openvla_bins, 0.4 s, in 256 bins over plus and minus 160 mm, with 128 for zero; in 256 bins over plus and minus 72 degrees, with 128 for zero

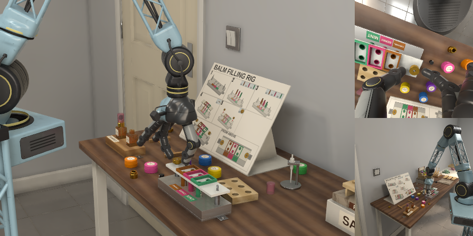R 0 105 1541, 0 95 30, -71 -21 67, 38, tips 0 -32 176, 30 125 157, 0 30 178, -30 123 159. Base. Camera 1452, 0 -96 -30

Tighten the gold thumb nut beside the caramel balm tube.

128 131 129 128 103 120 31 128 137 128 128 128 128 128 119 128 128 128 128 128 128 128
